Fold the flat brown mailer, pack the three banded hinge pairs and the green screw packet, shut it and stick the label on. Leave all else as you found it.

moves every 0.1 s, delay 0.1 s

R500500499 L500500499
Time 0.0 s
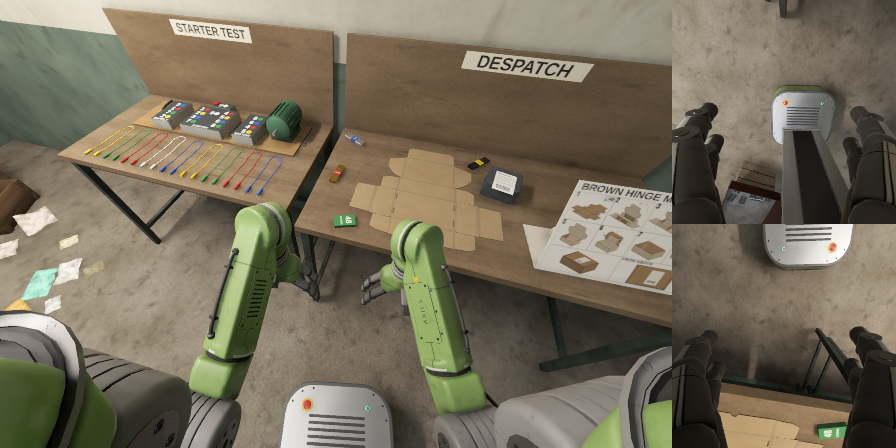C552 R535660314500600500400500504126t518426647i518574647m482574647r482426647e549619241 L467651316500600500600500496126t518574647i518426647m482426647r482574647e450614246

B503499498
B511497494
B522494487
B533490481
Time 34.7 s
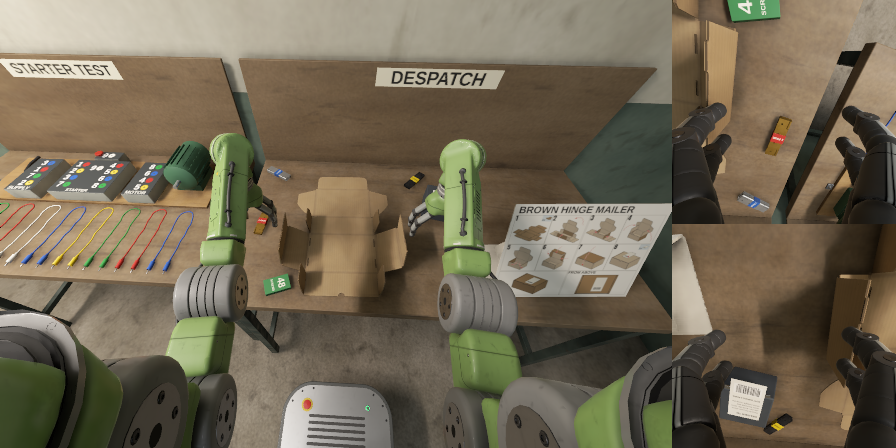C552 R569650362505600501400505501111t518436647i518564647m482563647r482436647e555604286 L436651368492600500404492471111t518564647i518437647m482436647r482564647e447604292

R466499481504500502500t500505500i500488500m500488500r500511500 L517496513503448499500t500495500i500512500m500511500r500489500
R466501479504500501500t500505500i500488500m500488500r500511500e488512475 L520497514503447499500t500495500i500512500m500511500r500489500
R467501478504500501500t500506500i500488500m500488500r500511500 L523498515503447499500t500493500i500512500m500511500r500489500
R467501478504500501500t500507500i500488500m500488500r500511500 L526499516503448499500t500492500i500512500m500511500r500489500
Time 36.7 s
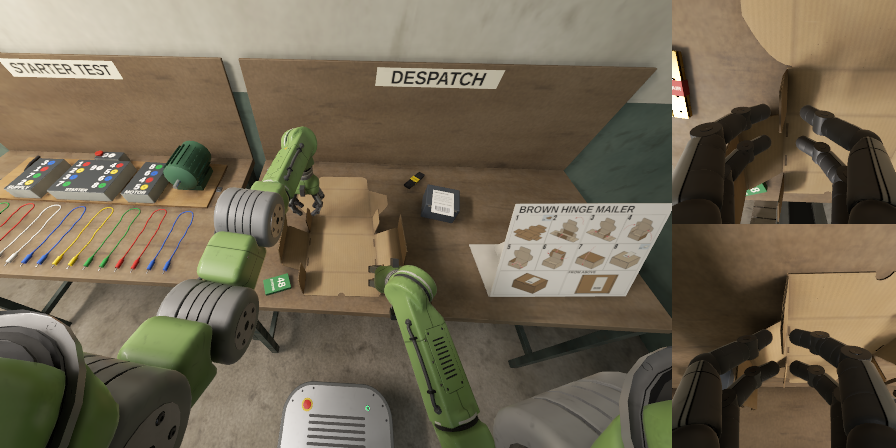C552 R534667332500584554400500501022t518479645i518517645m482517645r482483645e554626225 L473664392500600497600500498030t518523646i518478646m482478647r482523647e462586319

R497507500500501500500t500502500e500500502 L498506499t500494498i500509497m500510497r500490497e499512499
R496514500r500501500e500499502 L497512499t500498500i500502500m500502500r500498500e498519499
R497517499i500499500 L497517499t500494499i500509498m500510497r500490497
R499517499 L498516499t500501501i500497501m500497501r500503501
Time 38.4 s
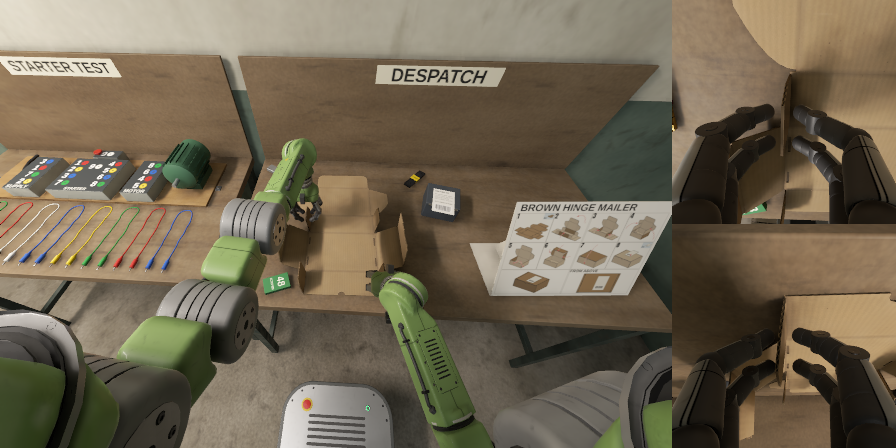C552 R533676333501584554400500502016t518484646i518516647m482517647r482483646e554626225 L473673392500600497600500498018t518516646i518483646m482484647r482517646e461594320

R500500499t500505500i500494500m500494500r500505500 Li500504500m500505500r500496500e499507498
Rt500505500i500494500m500494500r500505500 L500500498t500495500i500504500m500505500r500496500
R499500499t500505500i500494500m500494500r500505500 Lt500495500i500504500m500505500r500496500
Rt500505500i500494500m500494500r500505500 Li500504500m500505500r500496500e499507498
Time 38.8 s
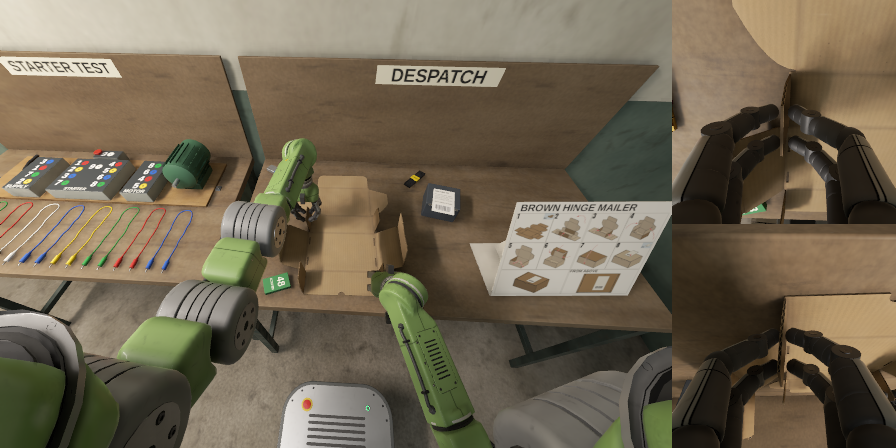C552 R533676333501584554400500502002t518490647i518509647m482509647r482489647e554627225 L473673392500600497600500498007t518510646i518487646m482490647r482512646e461595319

Rt500501500i500499499r500505500 L499499499501500499500t500495500i500504500m500505500r500496500
R499500499t500507497i500488495m500490495r500510496 L500499498502500499500t500501500i500504500m500500499r500495500
R497500499t500519489i500470482m500472483r500528484 L500499497503500500500i500504500m500500499r500495500
Rt500530480i500457467m500459467r500541469 L501499494506500500500t500498499i500501500m500503499r500498500e499521480
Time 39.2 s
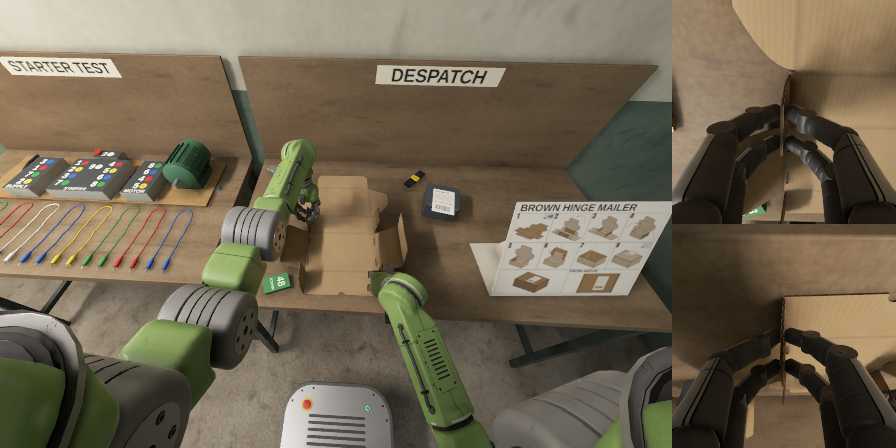C552 R532676333501584554400500502000t518492647i518507647m482506647r482491647e554627225 L473673392500600499600500498002t518508647i518491647m482491647r482508647e461597318

Rt500532477i500456463m500457463r500543464 L502498492510500500500t500485493i500518491m500521490r500482491e498530472
Rr500542465 L502497489513500500500t500473485i500534477m500537476r500467477
R500499499r500542466 L502497487515500500500t500467476i500544463m500546462r500457463
L502498486518500499500t500468477i500543464m500545463r500458465
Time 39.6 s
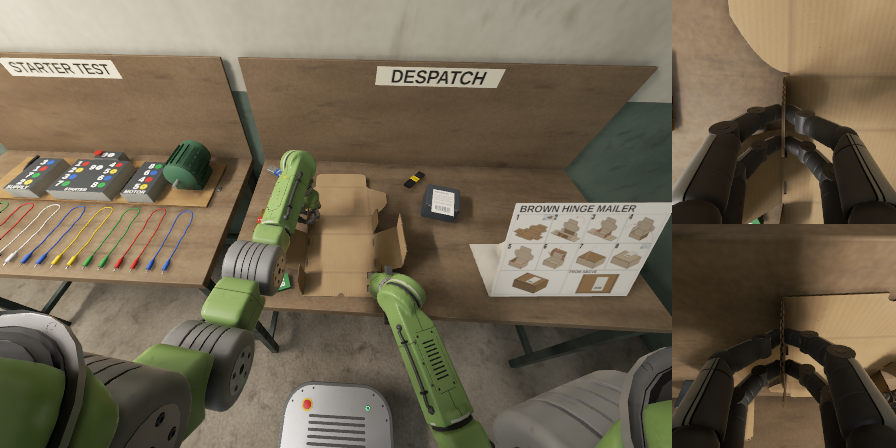C552 R532677333501584554400500502000t518493646i518505646m482505646r482493646e554628225 L473673389500599514600500498000t518505646i518493646m482493646r482506646e460609307

Ri500457464 L501499485520500499500i500543465m500544464r500459466
L500500483521499499500t500469478r500459467
L500502483522499499500
L500504483523500499500
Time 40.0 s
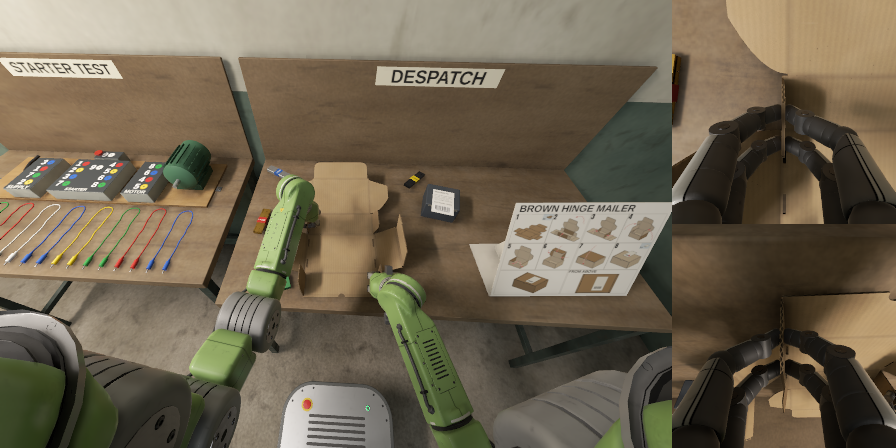C552 R532677333501584554400500502000t518493646i518505646m482505646r482493646e554628225 L474672385501591541600500499000t518505646i518493646m482494646r482506645e458623286

L500505483523500499500
L500506483523500499500
L500508485522500500500
L500509487519500500500
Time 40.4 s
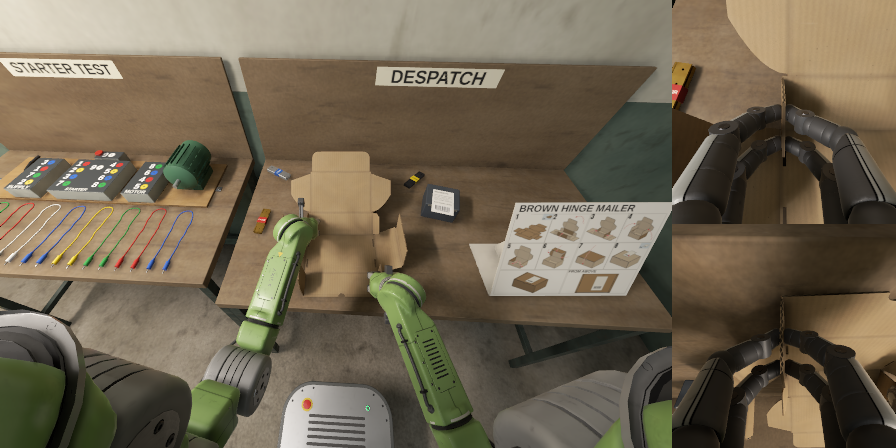C552 R532677333501584554400500501000t518493646i518505646m482505646r482493646e554628226 L473673379501573569600500498000t519505646i518493646m482494646r482506645e454634265

L500510488517500499500
L500510491515500499500
L500509492512500499500
L500508495508500499500
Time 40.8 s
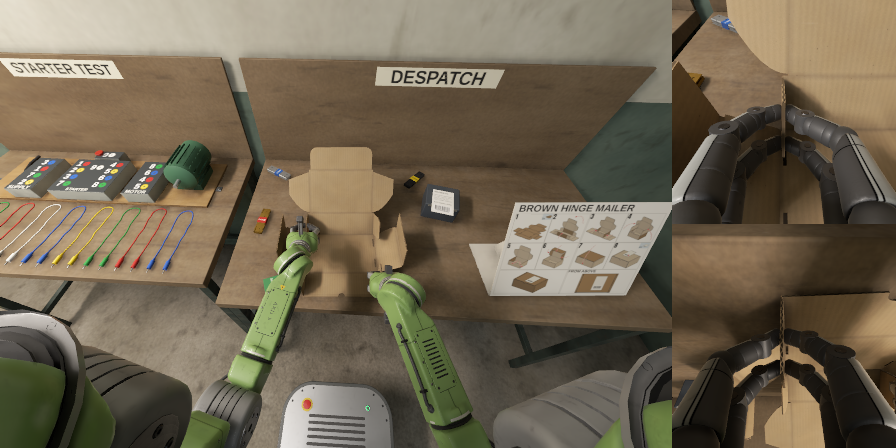C552 R532677333501584554400500502000t518493646i518505646m482505646r482493646e554628226 L473674376501555584600500498000t519505646i518493646m482494646r482506645e451639251

L500507497505500500500
hold
hold
hold
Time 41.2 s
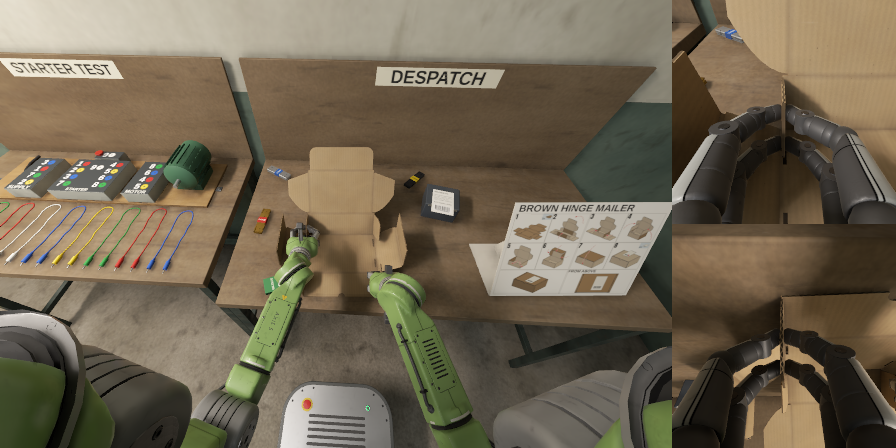C552 R532677333501584554400500502000t518493646i518505646m482505646r482493646e554628226 L474675375501549587600501498000t519505646i518493646m482494646r482506645e450640247

Lm500509494r500496496
Lm500492499r500508499
Lm500492499r500508499
Lm500492499r500508499
Lm500488501r500513501
Lm500487502r500512502
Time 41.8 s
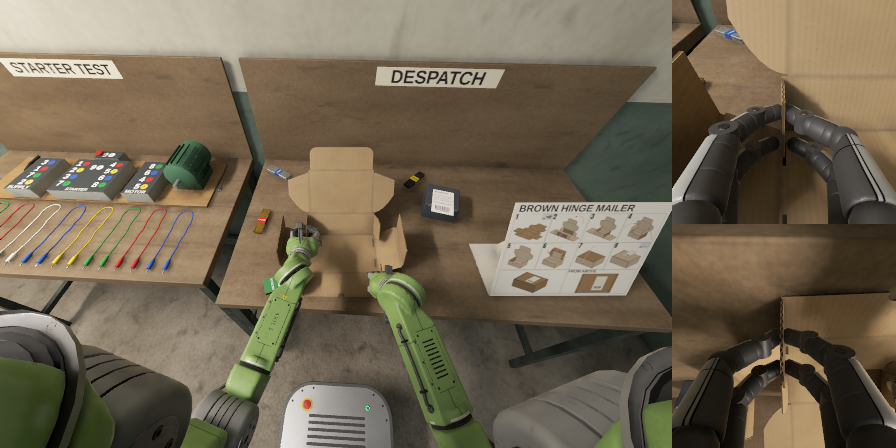C552 R532677333501584554400500502000t518493646i518505646m482505646r482493646e554628226 L474675375501549587600500498000t519505645i518493646m482488644r482512644e450640247

Lm500491503r500509503
hold
hold
L499505498495500500500
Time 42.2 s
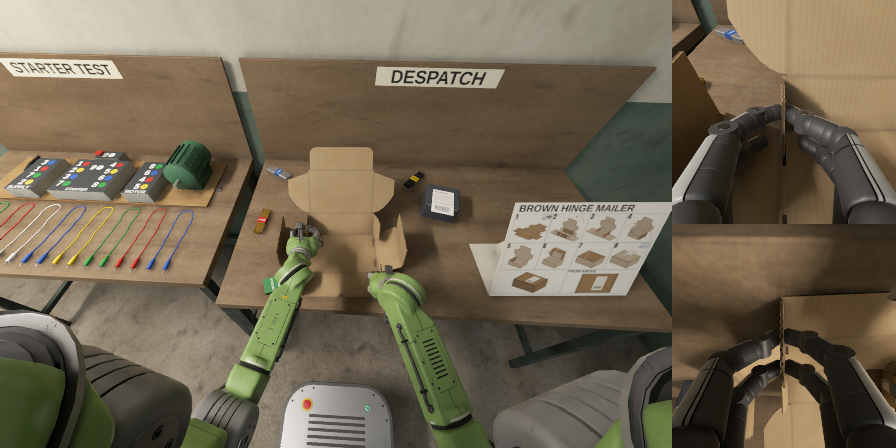C552 R532677333501584554400500502000t518493646i518505646m482505646r482493646e554628226 L474675375501549587600500498000t519505645i518493646m482475647r482524646e450640247

L499505497491500500500
R499500501500501500500i500458465 L499504495486500500500
R499499502498501500500 L499505493481500500500
R499498503496500500500 L500506492479500501500
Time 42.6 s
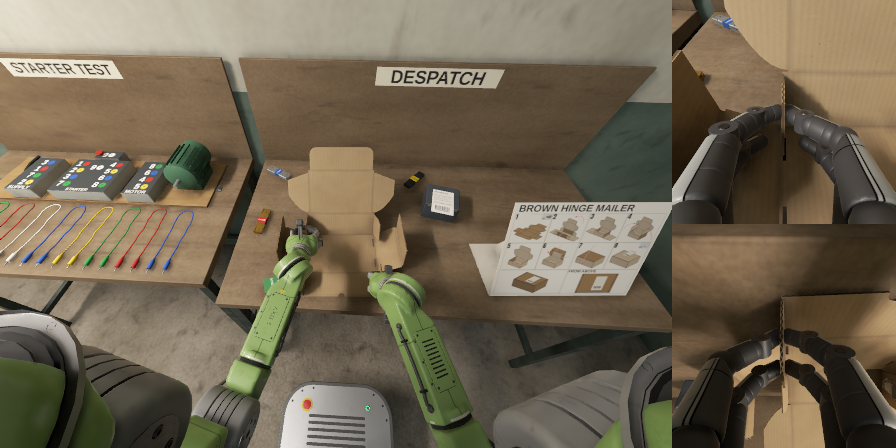C552 R532677333501584554400500502000t518493646i518505646m482505646r482493646e554628226 L473675374501558582600500499000t519505645i518493646m482475647r482524647e451639249

R499497504494500500500 L500507492477500501500
R499496507490501501500 L499508491476501501500
R499495509487501501500 L498509491476501501500
R498494511484501501500 L498510492478500500500
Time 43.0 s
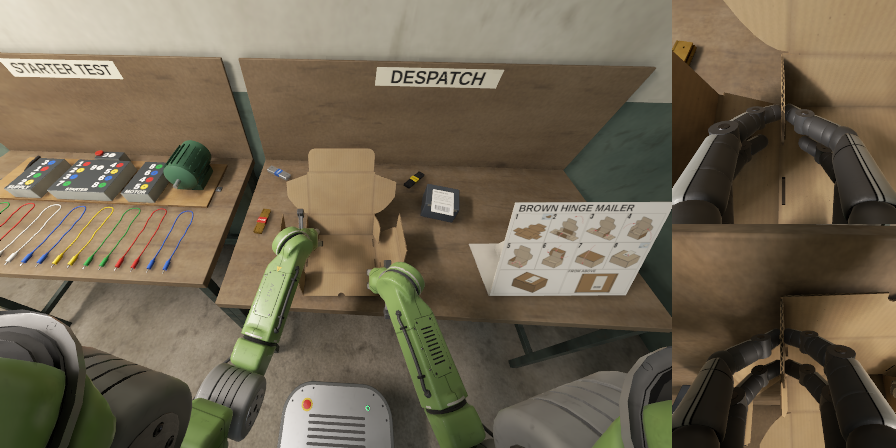C552 R532676335501589546400500502000t518493646i518505646m482505646r482493646e551627233 L474675371501578562600500498000t519504645i518493646m482475647r482524647e453635259

R498493513482501500500 L499511493479500500500
R499493515480501500500 L499512494482500501500
R499494516478501501500 L498511495485500501500
R500495517478501501500 L498511496488500500500
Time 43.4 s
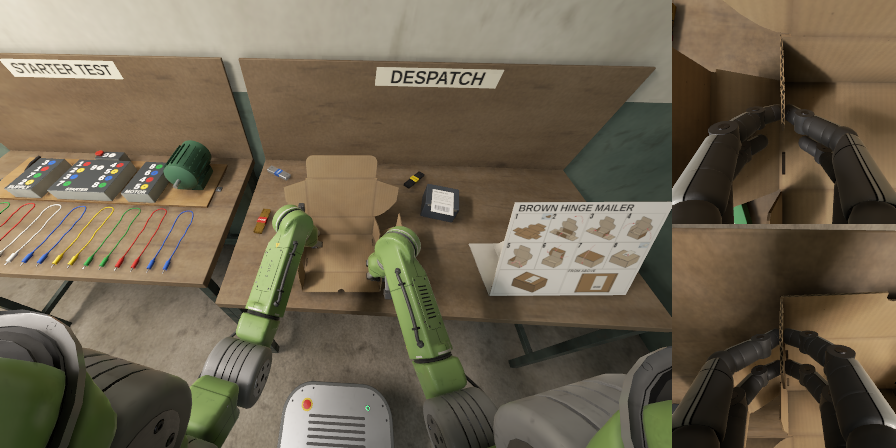C552 R531674339501597522400501502000t518493646i518505646m482505646r482493645e547623251 L473676368501592540600500498000t519504645i518493646m482475647r482524647e455630269

R500496516478500501500 L499510498
R500497514480500501500 L500509499496500500500
R500498512482501500500
R501499510484501500500
